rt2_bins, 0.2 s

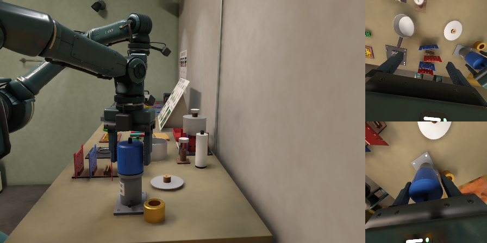R 484 -89 961, 0 0 -100, 95 -30 0, 73. L 495 154 1093, 0 0 -100, 0 -100 0, 110. Base. Camera 541 -732 1181, 10 98 -20, 99 -10 2

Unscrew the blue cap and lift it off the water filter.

0 128 128 128 128 128 127 179 128 128 128 128 128 128 0 128 128 128
